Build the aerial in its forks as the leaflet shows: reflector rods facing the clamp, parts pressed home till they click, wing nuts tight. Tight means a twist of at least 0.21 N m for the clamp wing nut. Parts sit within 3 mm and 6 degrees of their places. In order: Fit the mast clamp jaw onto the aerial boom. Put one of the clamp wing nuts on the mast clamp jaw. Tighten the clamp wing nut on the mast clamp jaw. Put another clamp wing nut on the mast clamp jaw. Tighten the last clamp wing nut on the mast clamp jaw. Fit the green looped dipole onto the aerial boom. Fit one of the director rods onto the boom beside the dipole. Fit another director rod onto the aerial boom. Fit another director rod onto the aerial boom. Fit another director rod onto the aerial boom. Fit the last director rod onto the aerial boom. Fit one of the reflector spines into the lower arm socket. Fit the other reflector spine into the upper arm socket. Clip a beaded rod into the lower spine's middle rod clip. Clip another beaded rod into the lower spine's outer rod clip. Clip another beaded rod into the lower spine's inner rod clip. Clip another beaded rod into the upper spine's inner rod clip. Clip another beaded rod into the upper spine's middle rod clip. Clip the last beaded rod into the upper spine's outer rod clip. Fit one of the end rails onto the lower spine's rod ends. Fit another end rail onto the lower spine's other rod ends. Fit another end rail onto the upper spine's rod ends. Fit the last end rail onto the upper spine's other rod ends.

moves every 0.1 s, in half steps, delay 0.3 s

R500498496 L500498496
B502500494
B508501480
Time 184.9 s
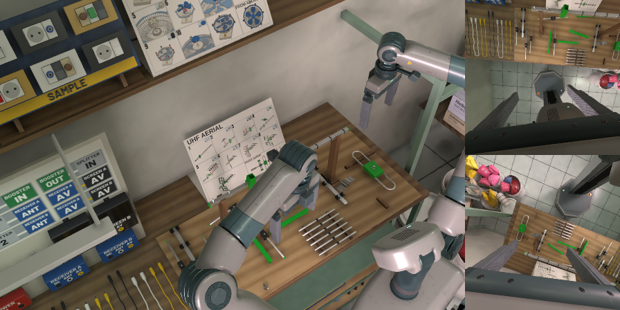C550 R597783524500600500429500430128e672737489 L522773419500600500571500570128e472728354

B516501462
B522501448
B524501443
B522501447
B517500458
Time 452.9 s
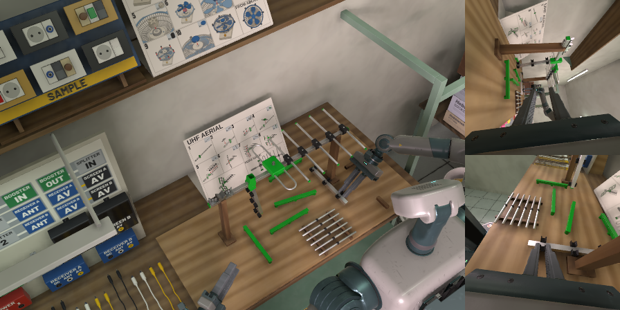C550 R585903531440571462446500584014e700837520 L477873440553486584486401492034e493871317

R576506455500460500500
R583510451500456500500
R583514451498456501500
R578516454498458501500
R570520460498464501500
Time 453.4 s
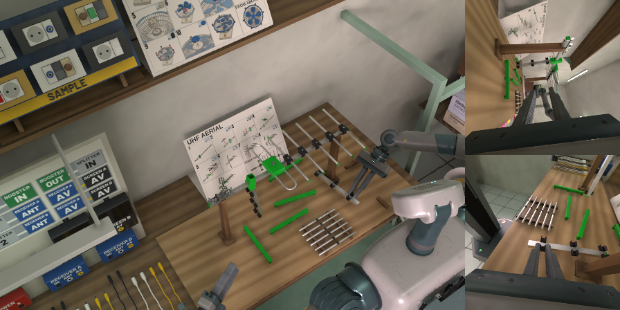C550 R595899525448571452431499572014e704832520 L477873440553486584486401492034e493871317

R550522470500474500500
R533524481499482498500
R515522490
R506516495
hold
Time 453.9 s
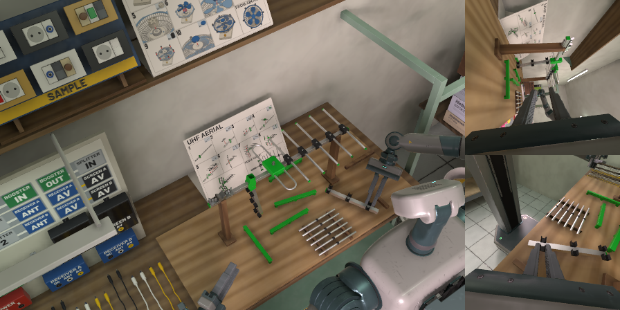C550 R610903516463570439414499550014e707832518 L478873440553486584486401492034e493871317

hold
R501500497500500500522 L514500506501502506500
L530504519500506513500
R500496500 L557508536498510523500
R502494504 L579512550498514532500
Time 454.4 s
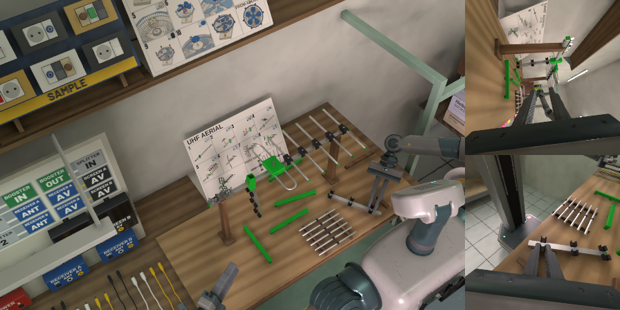C550 R612906515466570437412500547017e706834518 L477873440553486584486401492034e493871317

R505484511 L595516559498518539500e468498530
R512476519503500501500 L602518565498518544500e461496538
R517466525508500498500 L603518566498520546500e456494545
R523460527516500492500 L603518566498520546500e455496552
R523460524525500487500 L603518566498520546500
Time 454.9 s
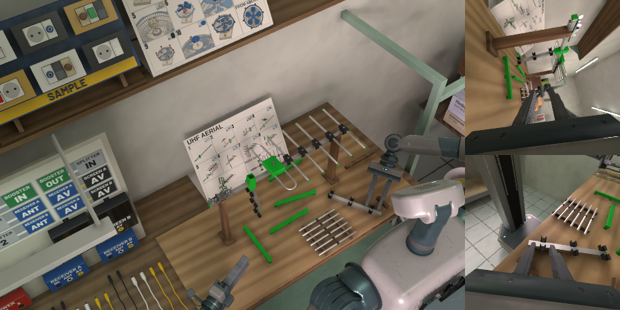C550 R612905515466570437412500547036e706833518 L490875448561496579502400493034e490872320

R522462522534500483500 L603520566498518546500
R522466518539498480500 L602520565498518546500
R522466516541498479500 L601518566498518546500
R523464515541498479500 L599518566497520547500
R523464515541500479500 L599518566497520547500
